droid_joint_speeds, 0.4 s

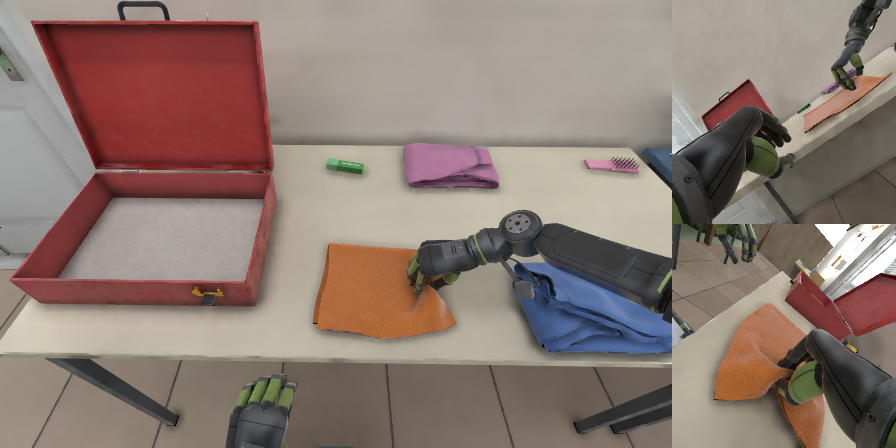R joints 60 51 -85 81 131 -50 -88, 454 -173 21, 1 25 -97, 2 97 25, 5, tips 15 29 123, 21 49 125, 5 48 126, -12 47 122, -28 49 109. L joints 5 42 -97 126 -83 -85 96, 240 77 43, 71 -13 -69, -68 11 -72, 18, tips 15 -31 124, 21 -63 125, 4 -63 125, -13 -64 122, -28 -66 109. Torso joints 425. Base. Head 0 48. Camera 99 -1 612, 67 0 -74, 0 -100 0

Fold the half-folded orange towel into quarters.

[0.13, 0.03, -0.06, 0.14, -0.15, 0.02, 0.22, 1.00, 0.000, 0.004, -0.002, -0.001, -0.002, -0.002, 0.000, 0.000, 0.000, 0.000, 0.000, 0.000, 0.000, 0.000, 0.000, 0.00, 0.00, 0.00, 0.00, 0.00, 0.00, 0.00, 0.81, 0.000, 0.000, 0.000, 0.000, 0.000, 0.000, 0.000, 0.000, 0.000, 0.000, 0.000, 0.000, 0.000, 0.000, 0.000, 0.000, 0.000, 0.000, 0.000, 0.00, 0.00]
